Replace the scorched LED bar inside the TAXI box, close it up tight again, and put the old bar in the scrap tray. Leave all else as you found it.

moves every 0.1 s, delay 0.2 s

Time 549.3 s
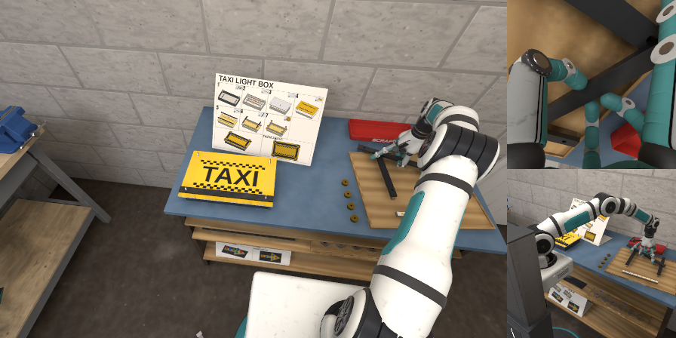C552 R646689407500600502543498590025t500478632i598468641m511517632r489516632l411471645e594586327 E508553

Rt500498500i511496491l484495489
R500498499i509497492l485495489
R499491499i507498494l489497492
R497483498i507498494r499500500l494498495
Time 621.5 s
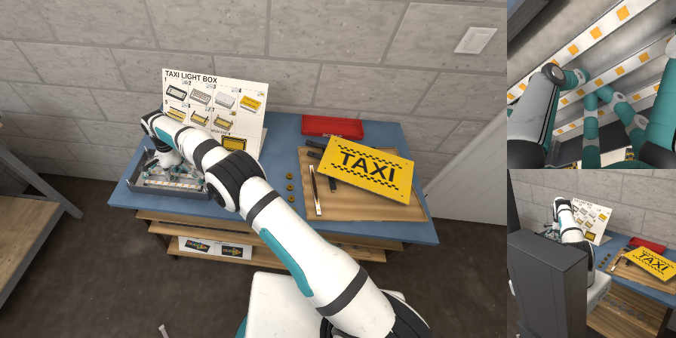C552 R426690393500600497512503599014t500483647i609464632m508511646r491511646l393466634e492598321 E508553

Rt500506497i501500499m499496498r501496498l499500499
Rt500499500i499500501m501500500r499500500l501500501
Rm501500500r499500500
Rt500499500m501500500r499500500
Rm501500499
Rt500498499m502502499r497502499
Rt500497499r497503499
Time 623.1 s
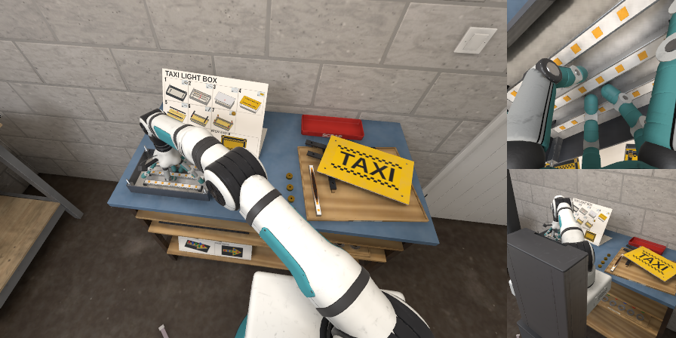C552 R426687392500600499513501599026t500479646i609464632m512516646r487516646l388464630e492593320 E508553

R501499499i504499496
hold
Rt500501500m499499500r501499500
R501498499t500504500m497496500r503497500
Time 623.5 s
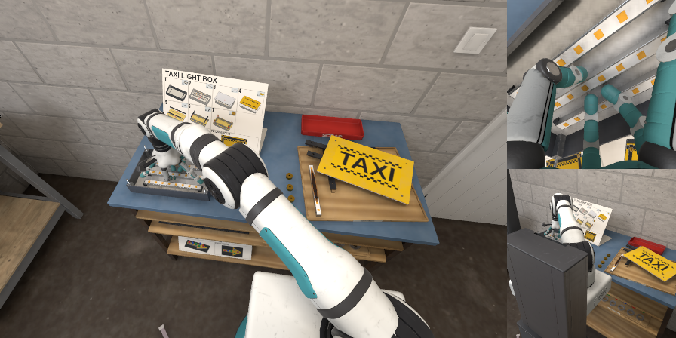C552 R426686391500600500514500599026t500479646i609465633m512517646r487516646l388464630e492591320 E508553

R500498499499500501500t500508500m495493500r505494500
Rt500509500m497496500r503496500
R501499499500500500500t500504500m497496500r503496500
R502500499m499499500r501499500
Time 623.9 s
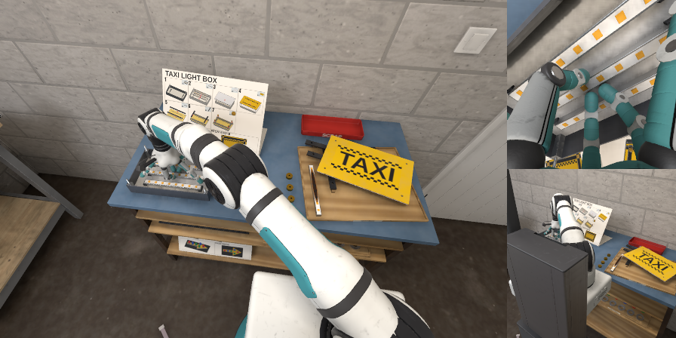C552 R425686392499600499514501599014t500486646i609465633m509512647r491512647l388464630e492592320 E508553

R501502499t500505497i502499498m496494497r504495497l502500501
R501503499t500501500i504498496m499498500r501499500l500500499
R501503498t500501499i503498497m499498499r501498499l499500499
R501504498t500508496i501499499m495494496r505494496l501500501
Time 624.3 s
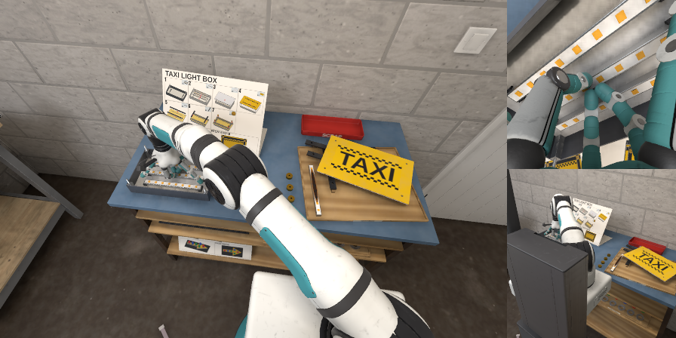C552 R425687392500600500514500599005t500490645i609465633m507508646r493509646l389464630e492593320 E508553

R501507498t500516490i497501502m491488491r510488491l503501503
R502510497t500516489i494502505m490487490r511487490l506502505
R502511496t500510493i494502505m492491493r509491493l506502505
R502513496t500504498i494502505m495496497r506496497l506502505
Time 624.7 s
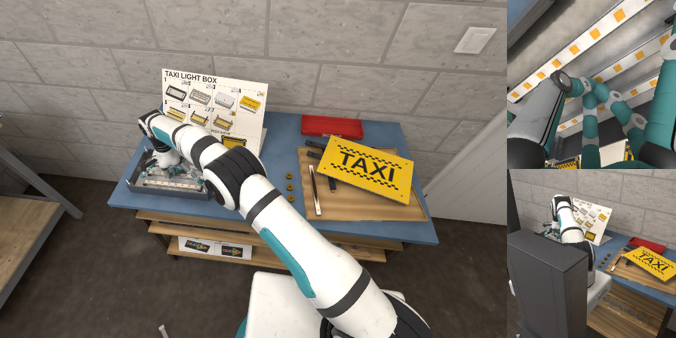C552 R425688393499600501514500599000t500495642i607465634m506505644r494505644l391465632e491594320 E508553

R502515495t500497501i494502505m498501500r502502500l506502505
R502515495t500495502i494502504m500504502r500504502l506502504
Rt500499500i500501500m498501500r502502500l506502504
Rt500507496i503499498m494495497r506496497l506502504
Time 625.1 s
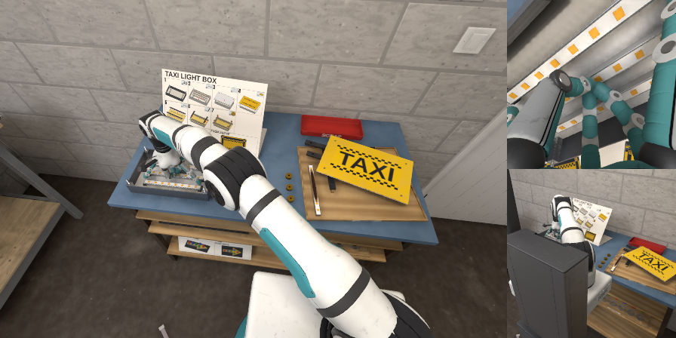C552 R425688393499600501514499599000t500494643i600467640m506505643r493505643l398467638e491594321 E508553

Rt500513491i505499496m491490492r510491492l505502503
R502513495l505502503
R502507494t500505496i504499497m495496496r506496496l498499499
R502498494t500491502i512496491m503507502r499507502l489496493
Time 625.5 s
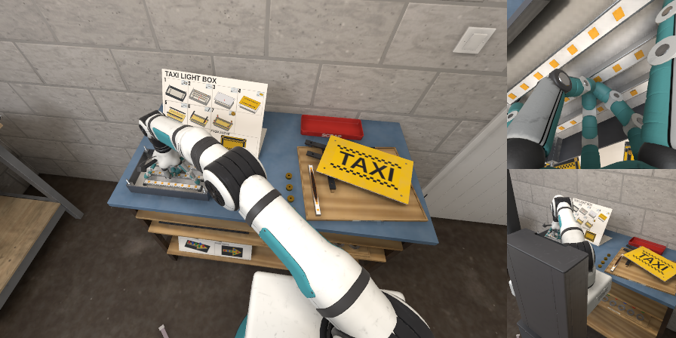C552 R424688393499600501514499599000t500495642i599468640m505504642r493504642l405469642e491595321 E508553

R502484495t500482505i510496492m508514504r493514504l485495489
R502469497t500482505m508514504r492514504l488496491
R502458498i504499497l491497493
R502459498i504499496m503504501
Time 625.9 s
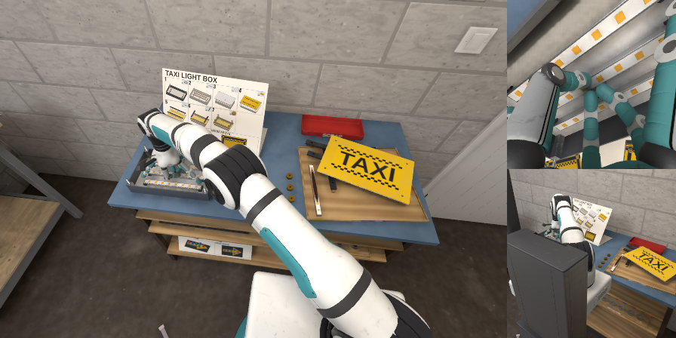C552 R425682392500600500514500599024t500479646i608465634m512516646r488515646l392465633e492590319 E508553

R501468499t500499500i504499496
R501479499
R501490499
hold
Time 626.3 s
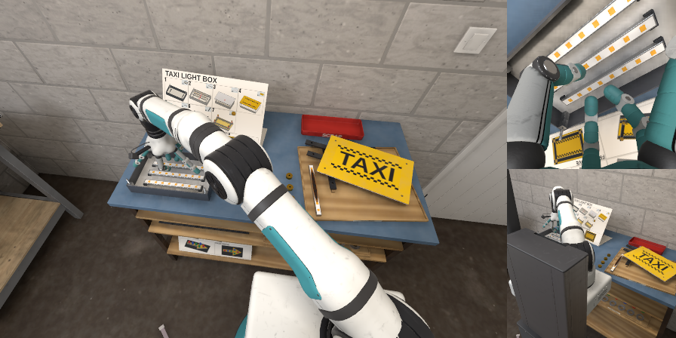C552 R425669392500600500514500599033t500476647i612464630m514520647r485520647l388464630e493584318 E508553

hold
hold
B499499500
B495493500
R502498498 B486481501
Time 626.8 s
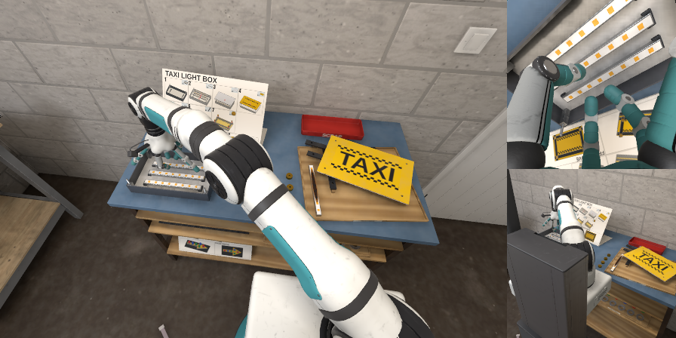C552 R425669392500600500514500599033t500476646i613463629m514520647r485520647l388464630e494584318 E508553

B477468502
B471459502
B469457501
B472461501
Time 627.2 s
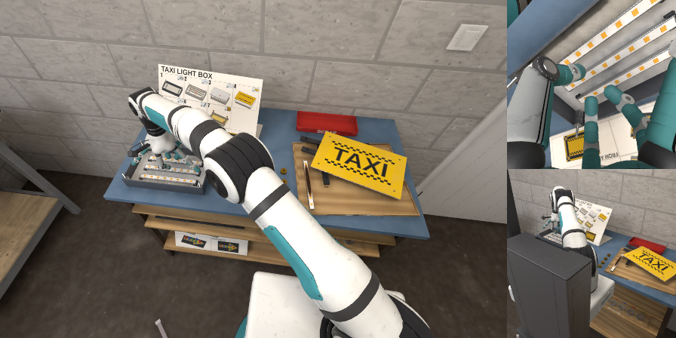C552 R426668391500600500514500599033t500476646i613463629m514520647r485520647l388464630e495582317 E508553

B478469501
B487482501
hold
hold
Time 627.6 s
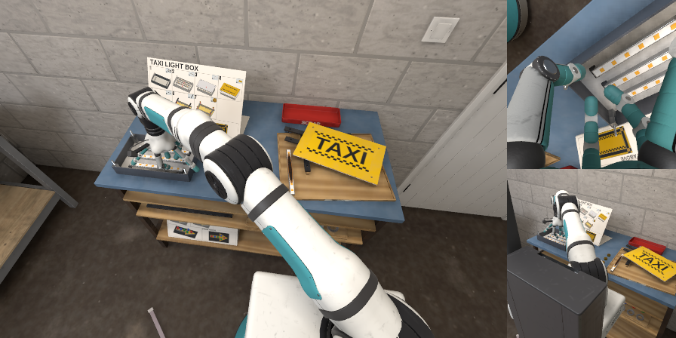C552 R425668392500600500514500599033t500476646i613463629m514520647r485520647l388464630e492585319 E508553

hold
hold
hold
hold
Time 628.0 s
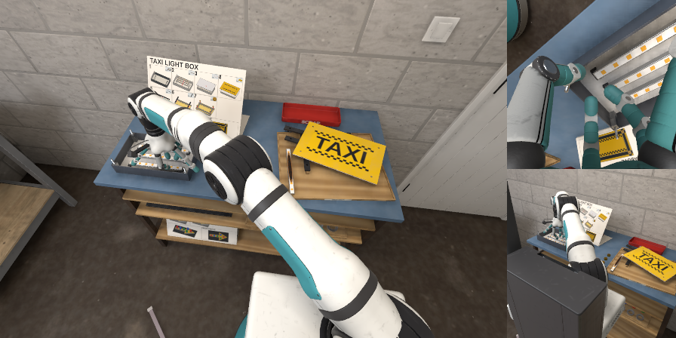C552 R426669392500600499514500599033t500476646i613463629m514520647r485520647l388464630e494584318 E508553

hold
R500499499
hold
hold
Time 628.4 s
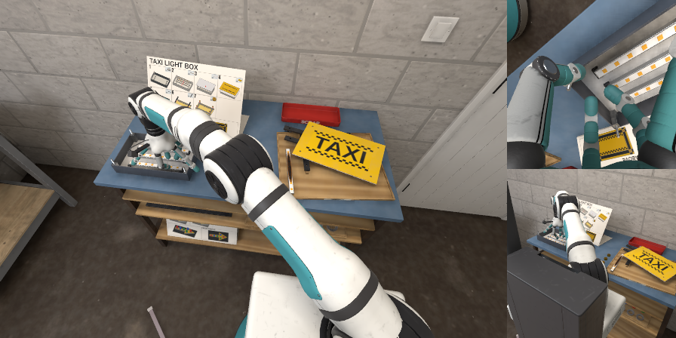C552 R425668392500600500514500599033t500476646i613463629m514520647r485520647l388464630e493584318 E508553

Rt500519499i499500500m508511500r492511500l496499495
Rt500528489m509512501r492512501
Rt500534477m509513501r491513501l495499495
Rt500530471m510514500r490514500l495498495
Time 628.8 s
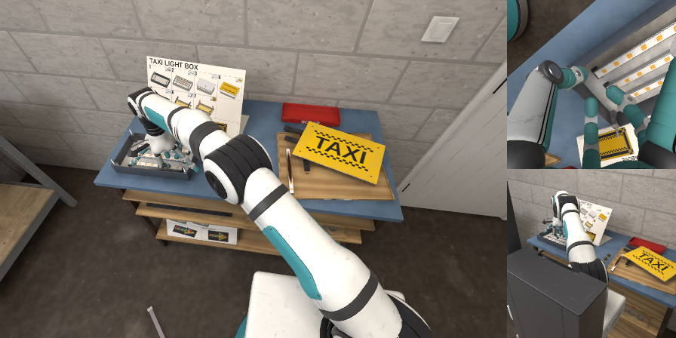C552 R425668392500600500514500599034t500492644i611464630m520527647r480527647l388464630e493584318 E508553

Rt500519480m510514500r490514500
Rm510514499r490514499l498499498
hold
Rt500501498l501500501
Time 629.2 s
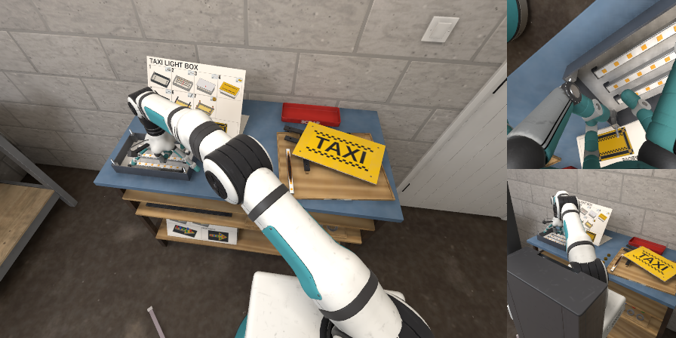C552 R425668392500600500514500599070t500522616i611464629m531543647r469543647l384462626e493584318 E508553

hold
hold
R510497499502496502500
R519495498504491503500
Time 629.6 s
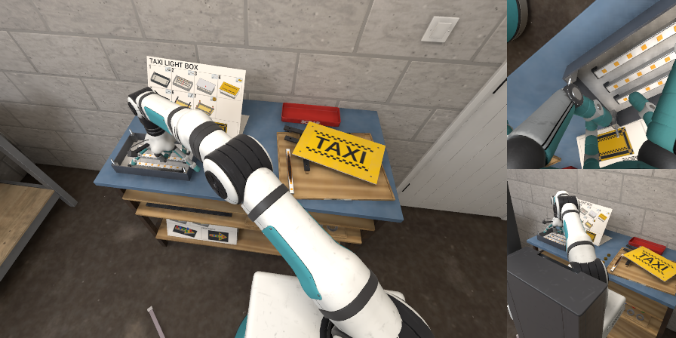C552 R425668392500600500514500599078t500523614i612464629m535548647r465548647l384462626e493584318 E508553

R529492498507487503500
R534493497509483503500
R540492497511481501500
R548491497514477498500
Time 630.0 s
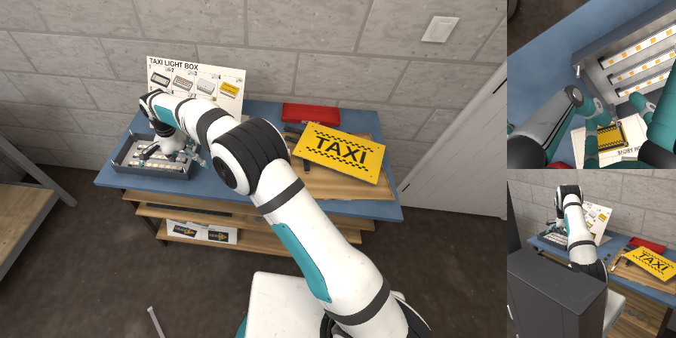C552 R436667392495600508495491600079t500523614i612464629m535548647r465548647l385462626e501567314 E508553

R554490497517474495500
R560489497518472489500
R563489496519471482500
R563489496517472476500
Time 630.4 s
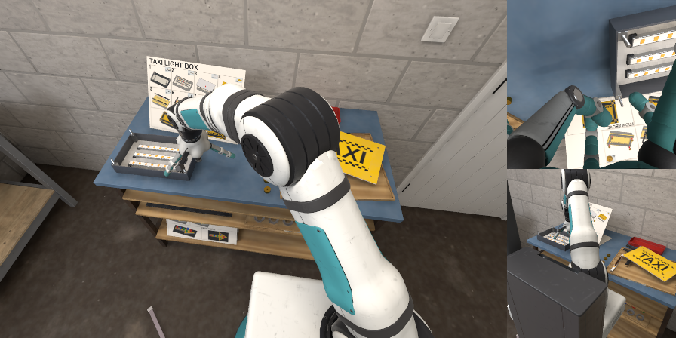C552 R458663392495595529458471586079t500523614i612464629m535548647r465548647l385462626e514548304 E508553

R562490496514474472500
R562491498510476468500
R563493499506476465500
R565496499502476464500
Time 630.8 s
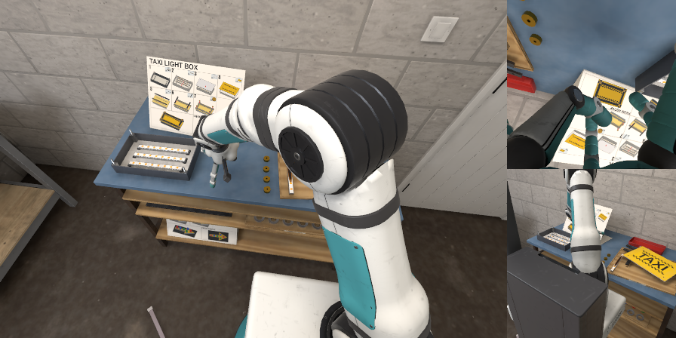C552 R485659391514586550419481555079t500523614i612464629m535548647r465548647l385462626e522540296 E508553

R566499499498476465500
R567502499496475468500
R567505499495474471500
R567507499494474473500
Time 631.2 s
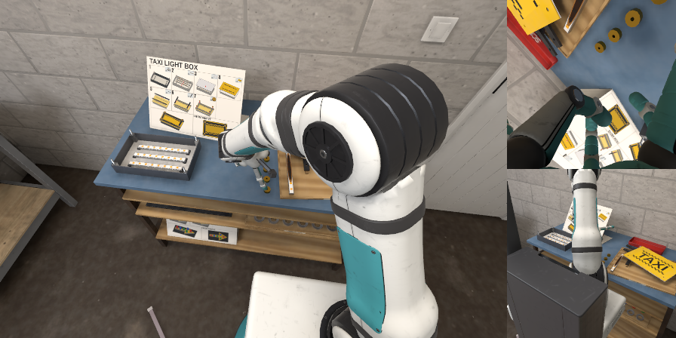C552 R513658391533575558406526520079t500523614i612464629m535548647r465548647l385462626e528537294 E508553

R566508499494474474500
R566508498494474474500
R566509498493474473500
R566509498493475473500
